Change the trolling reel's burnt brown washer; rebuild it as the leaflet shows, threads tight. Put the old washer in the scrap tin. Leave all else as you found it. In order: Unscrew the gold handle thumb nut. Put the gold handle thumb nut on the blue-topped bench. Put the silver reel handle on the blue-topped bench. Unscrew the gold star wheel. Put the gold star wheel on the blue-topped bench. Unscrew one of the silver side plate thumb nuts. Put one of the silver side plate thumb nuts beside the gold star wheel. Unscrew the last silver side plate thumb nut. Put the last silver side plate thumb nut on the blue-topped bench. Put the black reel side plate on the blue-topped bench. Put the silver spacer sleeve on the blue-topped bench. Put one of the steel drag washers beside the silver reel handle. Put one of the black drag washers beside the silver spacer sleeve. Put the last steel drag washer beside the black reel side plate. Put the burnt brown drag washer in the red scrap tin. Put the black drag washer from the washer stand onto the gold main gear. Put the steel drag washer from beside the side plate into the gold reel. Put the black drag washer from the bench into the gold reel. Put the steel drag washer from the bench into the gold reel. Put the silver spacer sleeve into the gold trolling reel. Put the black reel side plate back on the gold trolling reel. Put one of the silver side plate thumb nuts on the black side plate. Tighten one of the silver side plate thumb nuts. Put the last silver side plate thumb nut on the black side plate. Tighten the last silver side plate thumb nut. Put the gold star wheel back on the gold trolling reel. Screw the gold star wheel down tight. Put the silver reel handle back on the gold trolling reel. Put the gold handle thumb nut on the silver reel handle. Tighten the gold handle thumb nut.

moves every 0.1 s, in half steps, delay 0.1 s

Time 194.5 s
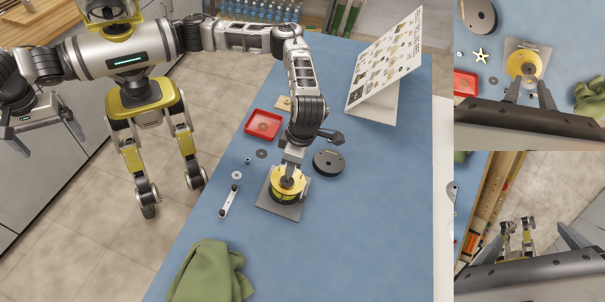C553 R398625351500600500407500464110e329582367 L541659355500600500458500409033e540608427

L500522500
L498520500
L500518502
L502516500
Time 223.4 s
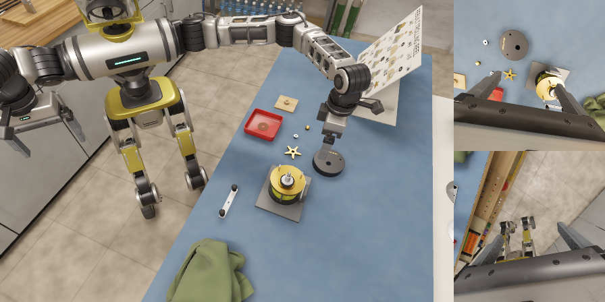C553 R398625351500600500407500464110e329582367 L572655377500600500461500408110e546608444

L564552546
L549572533
L530586521500502498500
L515592509
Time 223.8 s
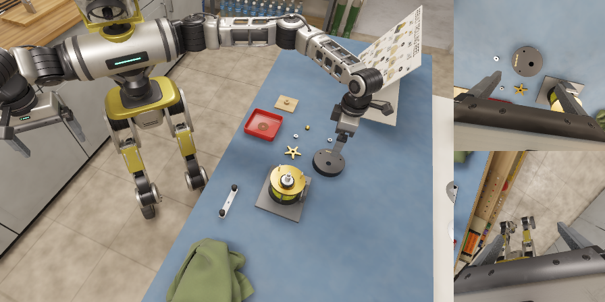C553 R398625351500600500407500464110e329582367 L582667384499600500460500408110e547612447

L506582503
L500560500500502500500e501514494
L498534500e500504496
L500514500
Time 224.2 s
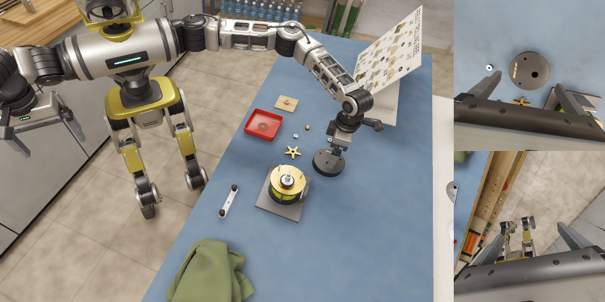C553 R398625351500600500407500464110e329581367 L583683385500600500459500409110e547617446

L500502500
hold
hold
hold
L500520500
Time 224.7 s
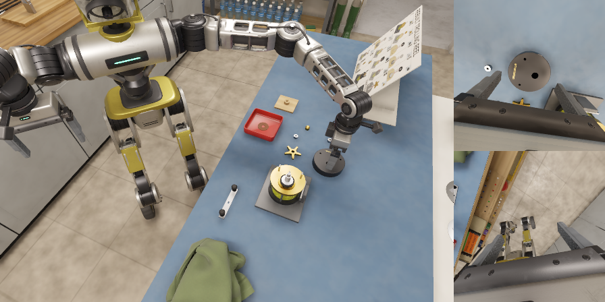C553 R398625351500600500407500464110e329581367 L583684385500600500459500409110e547617446

L500540500
L500550500
L500546498
L500534498
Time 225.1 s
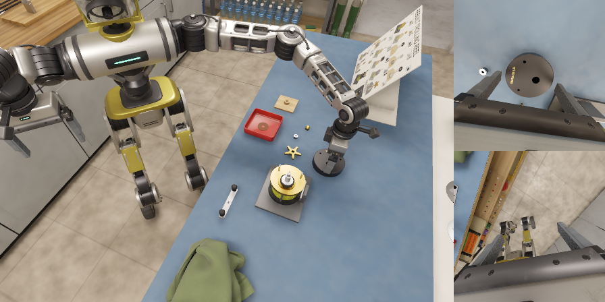C553 R398625351500600500407500464110e329581367 L583691385500600500459500409110e546620445

L500520500
L500510502
L500502500
hold
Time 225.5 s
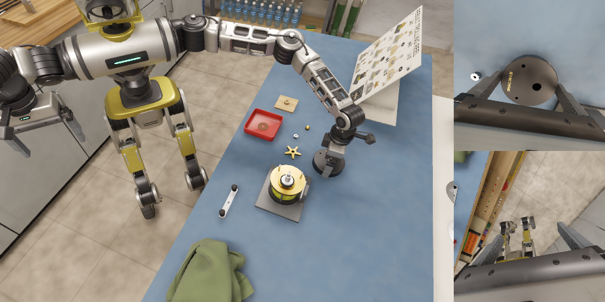C553 R398625351500600500407500464110e329581367 L583697385500600500459500409110e546622444

L500498500500500500486
L500500500
hold
hold
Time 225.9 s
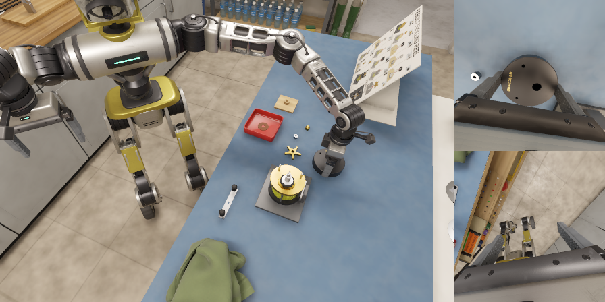C553 R398625351500600500407500464110e329581367 L583697385500600500459500409103e546622444

hold
L500500500500500500504
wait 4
L500474500
L500446500
L500420500
Re500502500 L498402498e503462512
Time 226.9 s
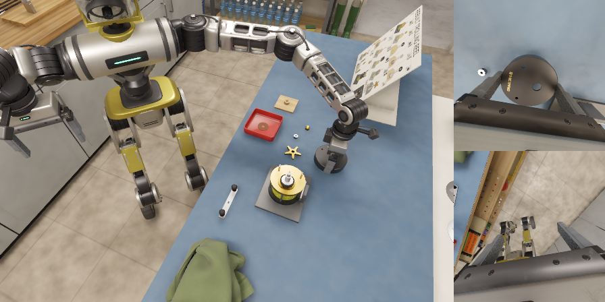C553 R398625351500600500407500464110e329581367 L583689385500600500459500409103e547620445

L494396495e499458508
L487398493
L468408481
L447424465
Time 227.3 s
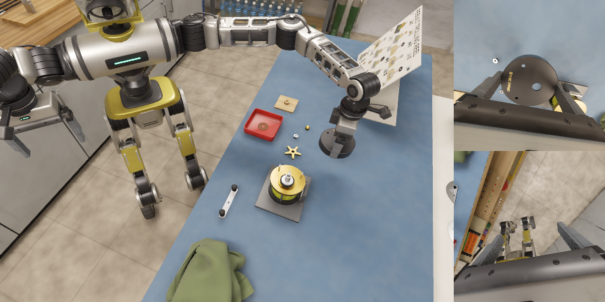C553 R398625351500600500407500464110e329581367 L580664383500600500459500409103e547611447

L430448454
L418470446
L413488444
L411498442e489488463
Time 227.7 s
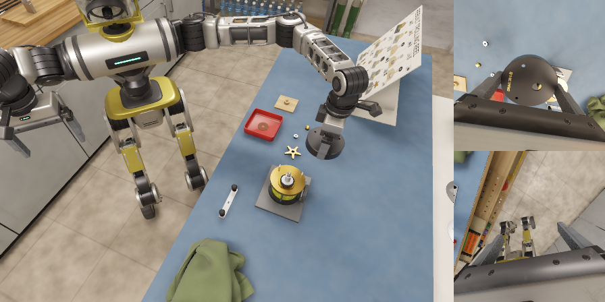C553 R398625351500600500407500464110e329581367 L565656373500600500459500409103e546608443

L413500444
L418498446
L436500458
L456500472500502500500
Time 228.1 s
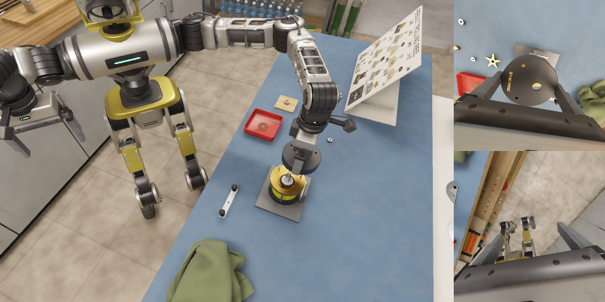C553 R398625351500600500407500464110e329581367 L546656361500600500459500409103e543606434

L479500488
L494500497
hold
hold
hold
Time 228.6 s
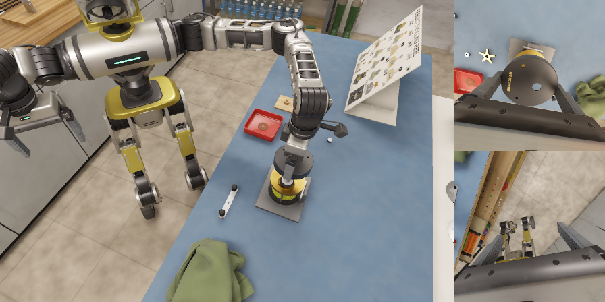C553 R398625351500600500407500464110e329581367 L542656358500600500458500409103e542606430

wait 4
L500518500
L500538500500498500500
L500546500
L500546500e502512502
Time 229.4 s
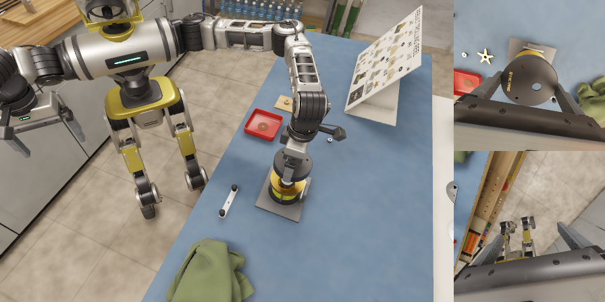C553 R398625351500600500407500464110e329581367 L542660358500600500459500409103e542608430

L500544500e502512504
L500536500e502514502
L500520500e500506498
L500506500
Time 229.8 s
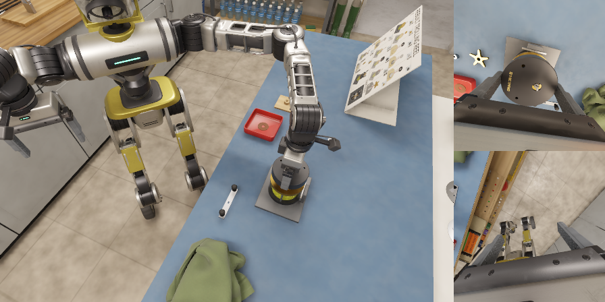C553 R398625351500600500407500464110e329581367 L542669358500600500459500409103e542611430

hold
hold
L500500500
L500504500
L500508500
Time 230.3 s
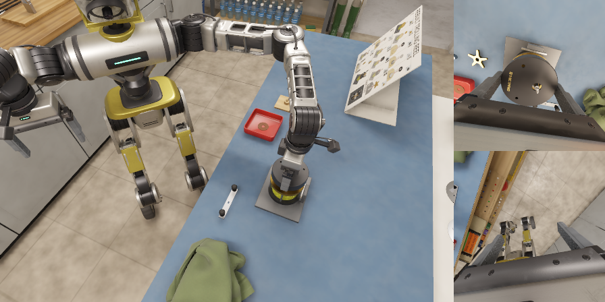C553 R398625351500600500407500464110e329581367 L542670358500600500459500409103e542611430

L500510500
L500512500
L500510500
L500510500
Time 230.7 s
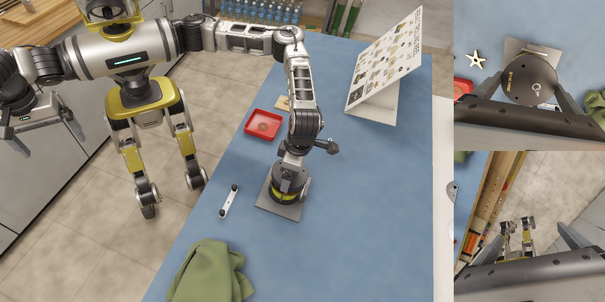C553 R398625351500600500407500464110e329581367 L542673358500600500459500409103e542612430

L500510500
L500510500
L500510500
L500510500
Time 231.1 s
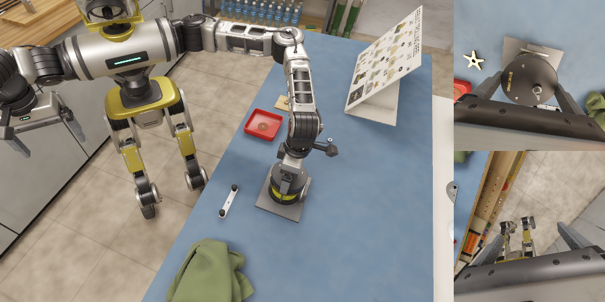C553 R398625351500600500407500464110e329581367 L542675358500600500459500409103e542613430

hold
hold
L500502500500500500510
hold
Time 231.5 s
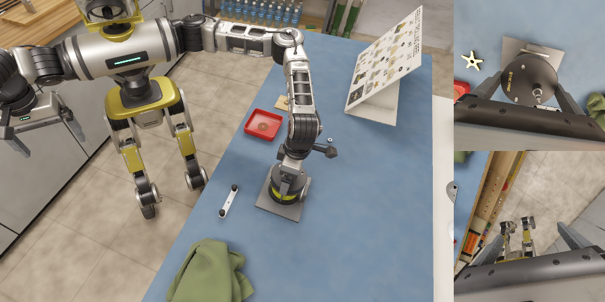C553 R398625351500600500407500464110e329581367 L542676358500600500459500409103e542614430

L500496500
L500476500
L500456500
L500444500
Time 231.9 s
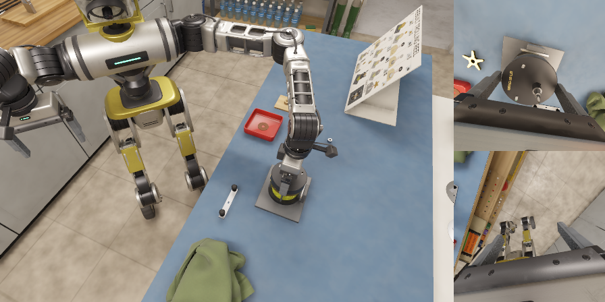C553 R398625351500600500407500464110e329581367 L542674358500600500459500409110e542613430

L500436500
L500434500e496470500
L505438507500496500460
L527454531500488500460
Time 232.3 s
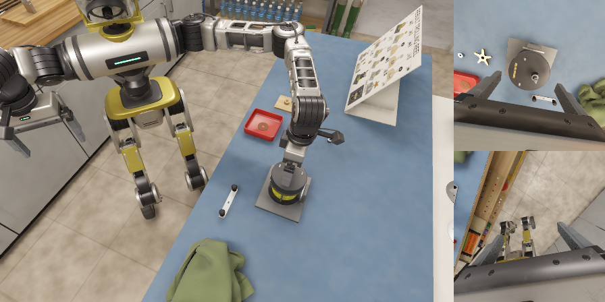C553 R398625351500600500407500464110e329581367 L542660358500600500459500409110e542608430

L553472557500480500460
L568488570500478500460
L572496575500478500462
L571500577500478500500
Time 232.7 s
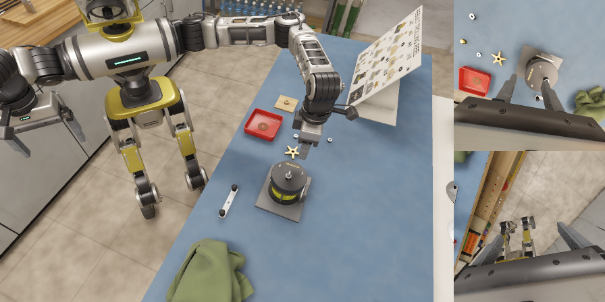C553 R398625351500600500407500464110e329581367 L554653371500600500473500404027e546607444

L571500577502478500500
L571500577502480500500e505504557
L571500577500480500500
L571504577500478500500
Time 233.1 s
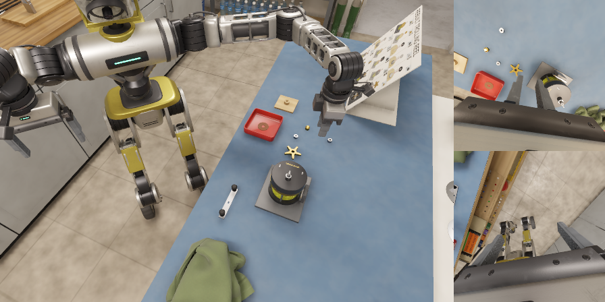C553 R398625351500600500407500464110e329581367 L568653386500600500487500401027e547609454

L571512577500476500500
L568530570500474500500
L559550562502472500500
L544572546502472498500
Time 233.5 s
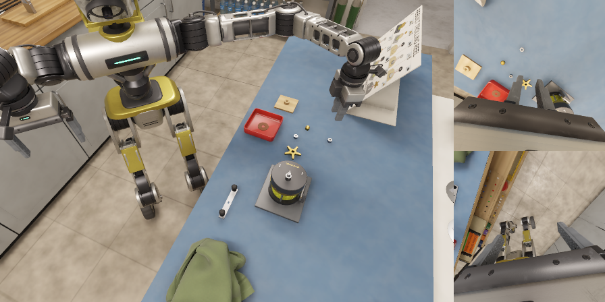C553 R398625351500600500407500464110e329581367 L584656403499600499506499400027e547612464

L529590531500474498500
L513598515500476500500
L504598504500478500500
L500578500500484498500
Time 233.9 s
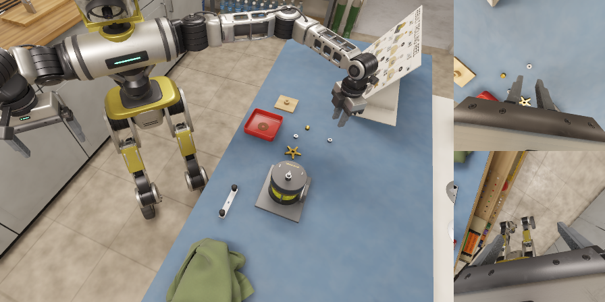C553 R398625351500600500407500464110e329581367 L591675410499600500526500403027e547616467

L500552500500490500500
L500524500498494500500
hold
L498500500
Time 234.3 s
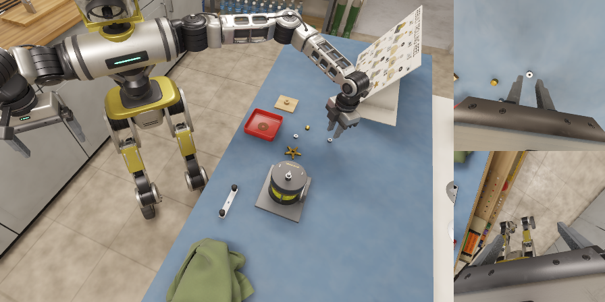C553 R398625351500600500407500464110e329581367 L591688410500600500535500406027e547618466

hold
hold
hold
L500516498
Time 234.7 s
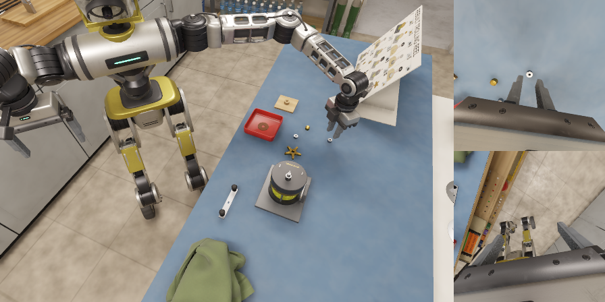C553 R398625351500600500407500464110e329581367 L591688410500600500535500406027e547618466

L500534498
L500542500e503502486
L500538500
L500526498
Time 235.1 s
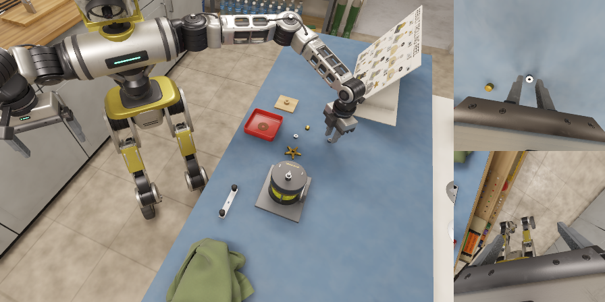C553 R398625351500600500407500464110e329581367 L591696410500600500535500406027e547619464

L500518500
hold
hold
L500500500500500500483
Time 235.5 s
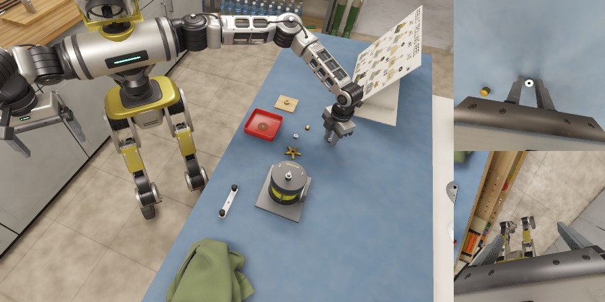C553 R398625351500600500407500464110e329581367 L591698410500600500535500406027e547620463

hold
L500500500
hold
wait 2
L500472500500498500500
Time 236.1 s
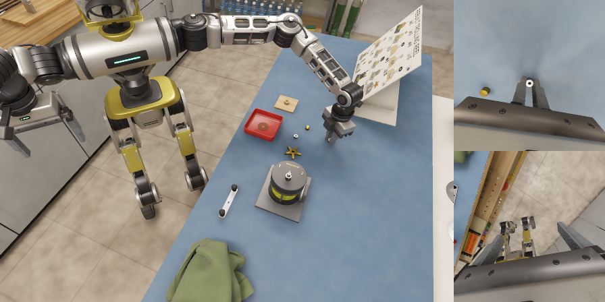C553 R398625351500600500407500464110e329581367 L591698410500600500535500406013e547620463

L500442500500494500500
L500418500500486500500
L498402498502480500500
L493396493502476500500
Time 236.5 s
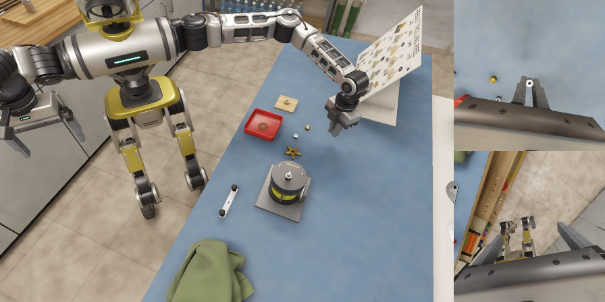C553 R398625351500600500407500464110e329581367 L591684410500600499542499409013e547617466

L486398483500472500500
L471412461500470500500
L457430442502470502500e501478464
L444458427502472500500e502476452
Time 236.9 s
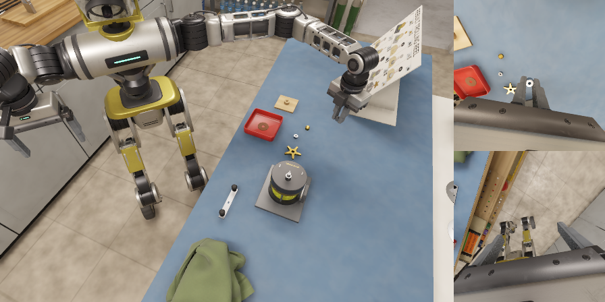C553 R398625351500600500407500464110e329581367 L586663404500600500561499420013e547614466

L437480416500474500500
L435492414500476500500
L433498414500478502500
L433502414498478500500
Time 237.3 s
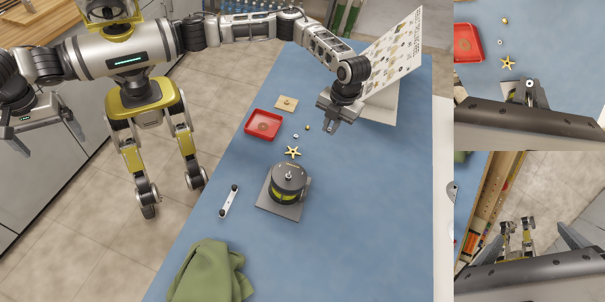C553 R398625351500600500407500464110e329582367 L572659385500600501575500434013e547610454

L435500414498476500500
L435500416500478500500e484488428
L439500420500480500500e480488432
L453500438498484500500e481488444
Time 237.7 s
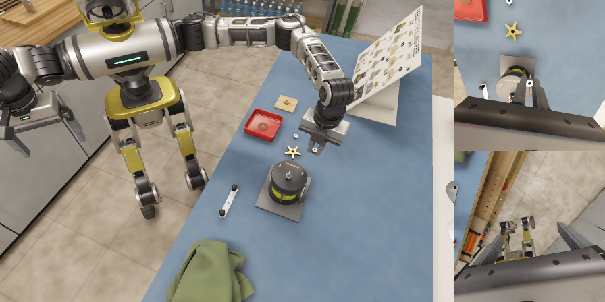C553 R398625351500600500407500464110e329581367 L557659366500600500585500448013e545608439

L470502459498488500500e487498465
L486498481e495502484
L496500496e499498494
hold
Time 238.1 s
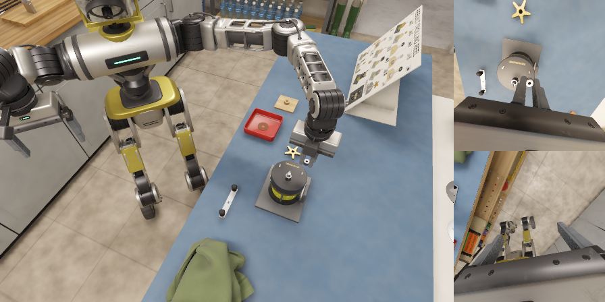C553 R398625351500600500407500464110e329581367 L552659359500600500589500454013e542607430

hold
hold
hold
hold
L500520500
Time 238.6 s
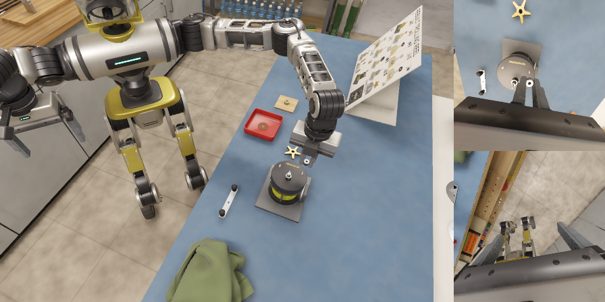C553 R398625351500600500407500464110e329582367 L552659359500600500589500454013e542606430

L500538500
L500544500
L500540498
L500530500
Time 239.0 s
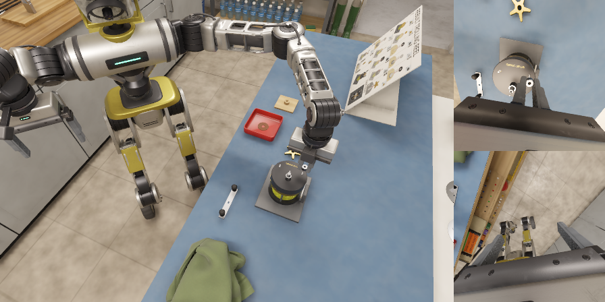C553 R398625351500600500407500464110e329582367 L552666359500600500589500454013e542609430

L500518500
L500514500
L500512500
hold
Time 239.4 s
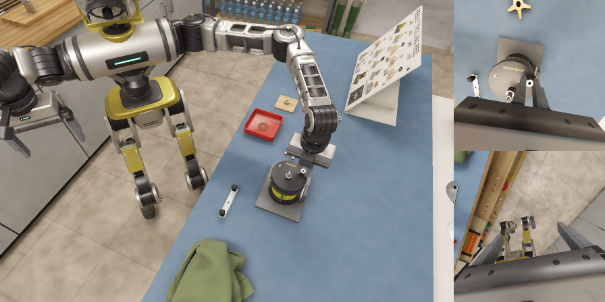C553 R398625351500600500407500464110e329582367 L552671359500600500589500454013e542611430

hold
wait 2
L500502500500546500500
L500502500500592500500e500500498
L500502500500608500500
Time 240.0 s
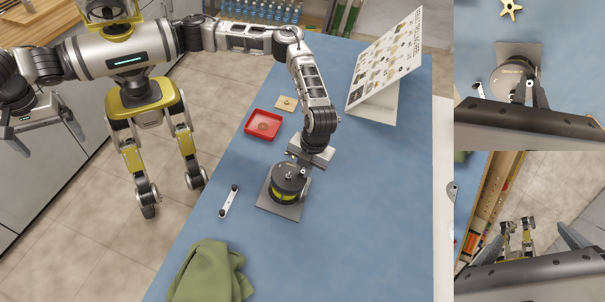C553 R398625351500600500407500464110e329582367 L552671359500600500575499434013e542612430

L500502500500610500500
L500502502500610500500
L500502502500610500500e500496498
L500502502502610500500
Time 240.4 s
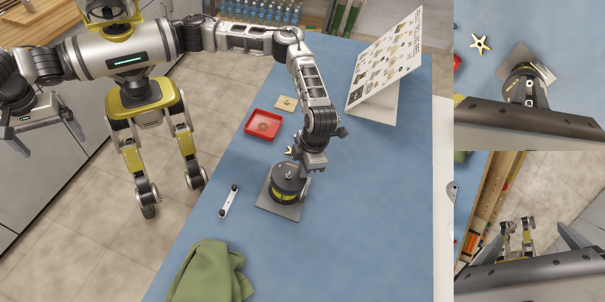C553 R398625351500600500407500464110e329582367 L552671359500600499490499401013e542612431

L500502502500610500500
L502502502500608500500
L502502500500608500500
L502502500500610500500e500500500
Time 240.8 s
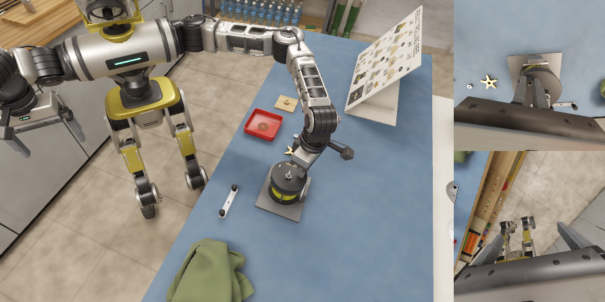C553 R398625351500600500407500464110e329582367 L552671359500600500426500433013e542613431

L502502500500610500500
L502502500500610498500
L502502500500610498500e500502502
L502502500500610500500
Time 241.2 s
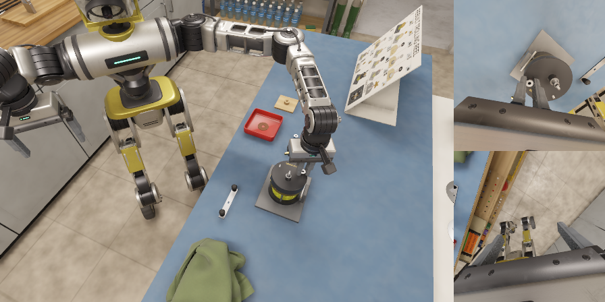C553 R398625351500600500407500464110e329581367 L552671359500600500401500511013e542613431

L502502500500608500500
L502502500500608500500e500500500
L502502500500610500500
L502502498500610500500
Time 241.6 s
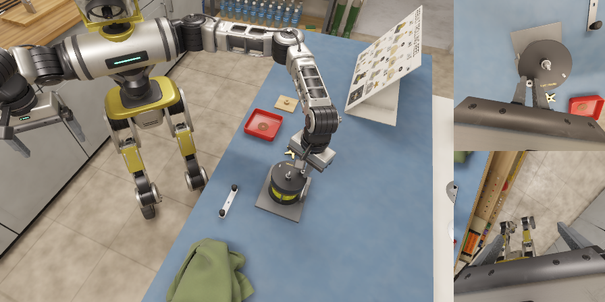C553 R398625351500600500407500464110e329581367 L552671359500600500441500581013e542614431

L502502498500610500500e498498498
L502502498500610500500
L502502498500610500500
L500502498498610500500
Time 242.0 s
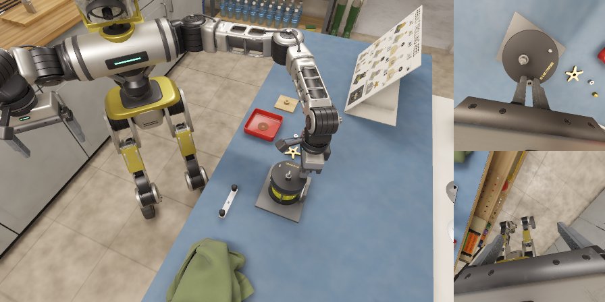C553 R398625351500600500407500464110e329582367 L552671359500600500522500598013e542614430

L500502498498608500500e500496500
L500502498498608500500
L500502500500602500500
L500498500500564500500
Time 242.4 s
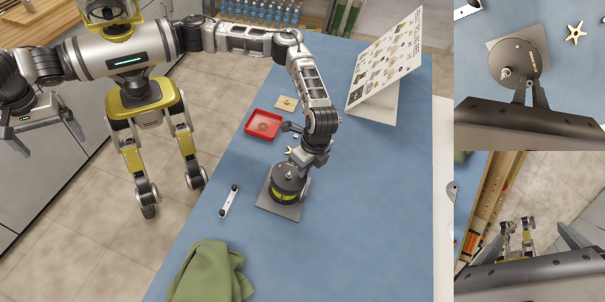C553 R398625351500600500407500464110e329582367 L552671359500600500587500550013e542614430

L500496500
hold
hold
L500496500500500500510
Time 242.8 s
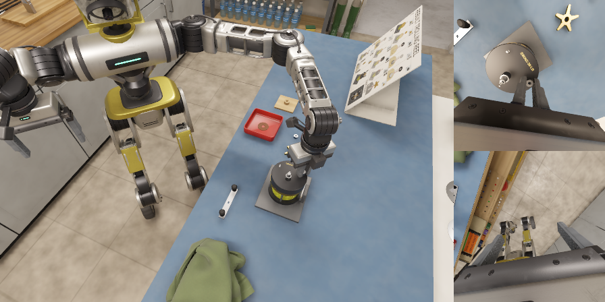C553 R398625351500600500407500464110e329582367 L552671359500600500594500533013e542614430

L500496500500500500509
hold
hold
L500500498500476500500
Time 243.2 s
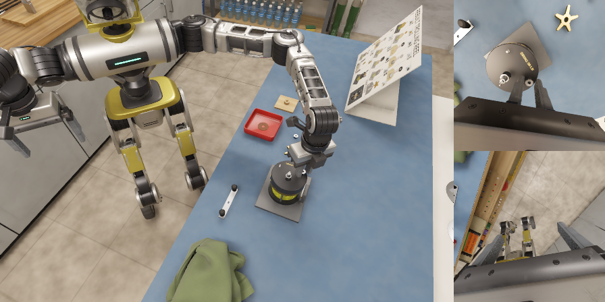C553 R398625351500600500407500464110e329582367 L552671359500600500594500533022e542614430

L500500500500430500500
L502500502500400500500e500492500
L502502502500392500500
L500500500500390498500
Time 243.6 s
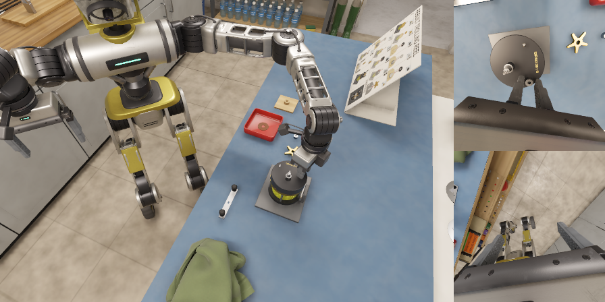C553 R398625351500600500407500464110e329582367 L552671359500600500562500578022e542614430

L500500500500390500500
L500500500500390500500
L502502502500390500500e502494502
Re498498496 L500502502500390500500
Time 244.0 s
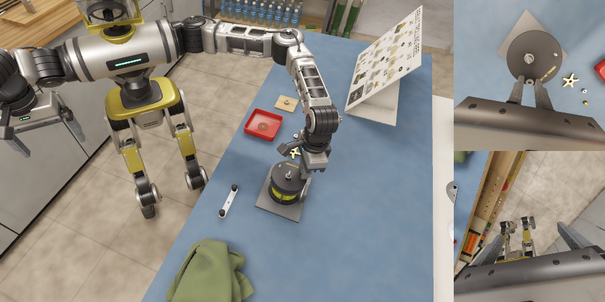C553 R398625351500600500407500464110e329582367 L552671359500600500483500599022e542614430

L500502502500390500500
L500502502502390500500e498496500
L498498500500390500500
L498498500500390500500
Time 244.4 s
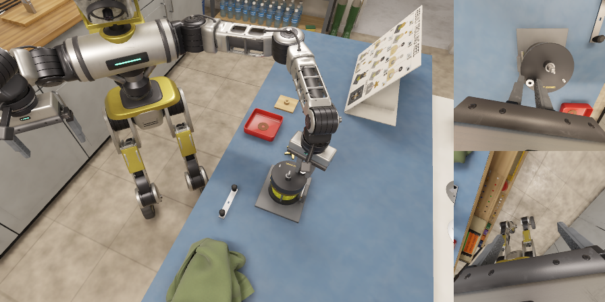C553 R398625351500600500407500464110e329583366 L552671359500600500415500553022e542613431

L500500502500390500500
L500502500500390500500e500496498
L498500500500390502500
L498500500500390500500
